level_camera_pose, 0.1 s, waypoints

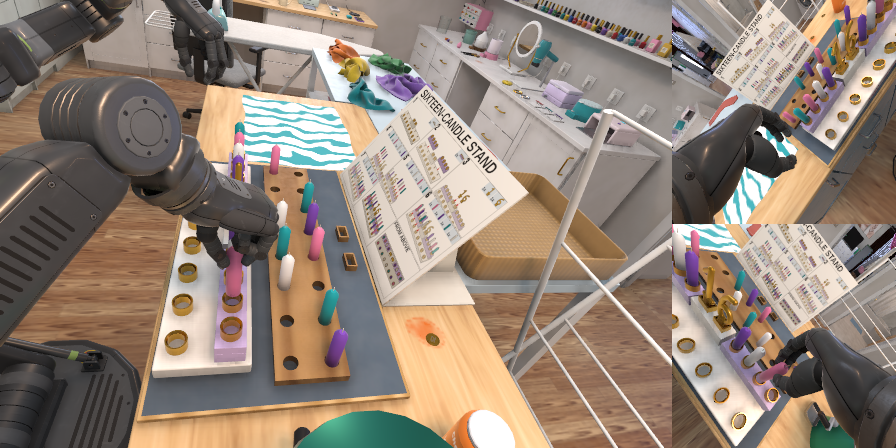R -58 341 332, 1 100 2, 82 -1 57, 12, tips 15 33 124, 24 61 126, 7 59 125, -10 43 56, -22 42 51. L -223 291 777, 0 100 0, -97 0 26, 28, tips 15 -25 125, 24 -68 126, 6 -68 125, -10 -41 66, -21 -40 59. Base. Camera 508, 13 62 77, 98 -20 0
R485585333501600502582499557012t500500500i500500500m500500500r500500500l500500500 L444573444500600500403500526028t500500500i500500500m500500500r500500500l500500500 B500500500

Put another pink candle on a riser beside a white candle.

R485586333503600504582496557000t501513496i498491497m499495498l501499501 Lt500499500i500499500r500500498l499500500
